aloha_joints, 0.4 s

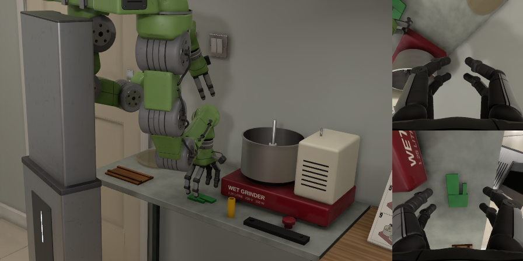R joints -36 1 24 76 135 127 -24, 414 50 48, -1 0 -100, -96 -27 1, 96, tips 18 -55 146, 18 56 147, -18 54 146, -18 -55 147. L joints 2 -15 76 76 122 146 1, 543 212 338, 42 1 -91, 43 88 21, 26, tips 19 21 147, 18 -21 147, -18 -21 147, -18 21 147. Torso joints 754. Base. Camera -639 -1288 784, 58 76 -30, 80 -60 3
[0.029, -0.270, 1.333, 1.327, 2.121, 2.547, 0.021, 0.21, 0.019, 0.021, 0.147, 0.018, -0.021, 0.147, -0.018, -0.021, 0.147, -0.018, 0.021, 0.147, -0.637, 0.026, 0.416, 1.326, 2.359, 2.212, -0.417, 0.76, 0.018, -0.055, 0.146, 0.018, 0.056, 0.147, -0.018, 0.054, 0.146, -0.018, -0.055, 0.147, 0.754, 0.000, 0.000, 0.000]

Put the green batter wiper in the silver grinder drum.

[0.029, -0.270, 1.333, 1.327, 2.121, 2.547, 0.021, 0.21, 0.019, 0.021, 0.147, 0.018, -0.021, 0.147, -0.018, -0.021, 0.147, -0.018, 0.021, 0.147, -0.637, 0.042, 0.371, 1.305, 2.409, 2.131, -0.367, 0.68, 0.018, -0.052, 0.146, 0.018, 0.049, 0.147, -0.018, 0.045, 0.146, -0.018, -0.048, 0.147, 0.754, 0.000, 0.000, 0.000]
